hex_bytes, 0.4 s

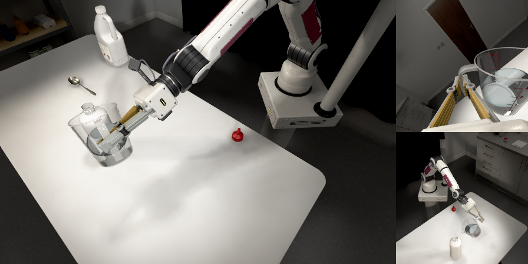R -209 398 291, -69 27 -68, -53 45 72, 7. Camera 691, -1 78 63, 100 1 0

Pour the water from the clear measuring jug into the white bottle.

7F57FA8047F7800808FFF
